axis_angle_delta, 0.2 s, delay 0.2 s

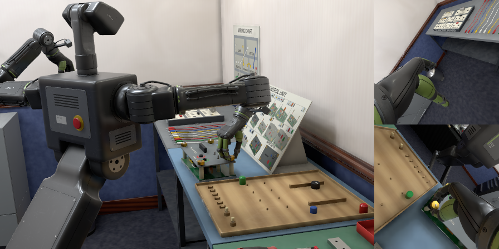R 401 -272 84, -1 0 -100, -94 35 1, 17, tips 14 31 124, 24 62 125, 6 64 125, -10 40 59, -21 40 53. L 300 501 321, -1 0 -100, -94 -35 1, 96, tips 15 12 123, 21 -106 124, 4 -106 125, -13 -107 122, -28 -104 102. Base. Camera -821 -1066 579, 75 61 -25, 62 -78 -5

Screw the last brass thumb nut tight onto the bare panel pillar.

right position: -0.1 0.0 -0.2; rotation: -0.01 0.00 -1.00 50.6; gripper: 0.2; thumb: 0.3 1.7 -0.5; index: -0.1 -0.6 -0.2; middle: -0.1 -0.9 -0.3; ring: -0.1 0.2 -0.2; little: 0.0 0.2 -0.3
left position: 0.0 0.0 0.0; rotation: -0.03 -1.00 -0.04 0.1
base: 0.0 0.0 0.0
